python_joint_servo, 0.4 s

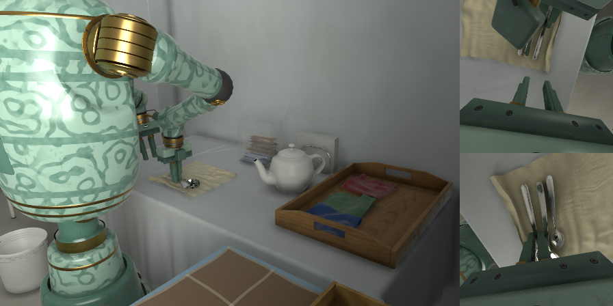R joints 76 -6 -113 74 95 -75 23, 385 81 23, 0 3 -100, 100 -8 0, 7. L joints 46 57 -67 115 90 -83 -13, 379 221 79, 1 -25 -97, -100 0 -1, 28. Torso joints 348. Base. Camera -332 -884 495, 68 66 -31, 69 -72 -5
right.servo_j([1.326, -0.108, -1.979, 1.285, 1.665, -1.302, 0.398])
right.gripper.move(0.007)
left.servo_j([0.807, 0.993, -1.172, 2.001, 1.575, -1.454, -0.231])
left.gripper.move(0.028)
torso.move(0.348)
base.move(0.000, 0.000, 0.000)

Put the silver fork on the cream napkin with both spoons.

right.servo_j([1.321, -0.110, -1.973, 1.259, 1.669, -1.300, 0.373])
right.gripper.move(0.005)
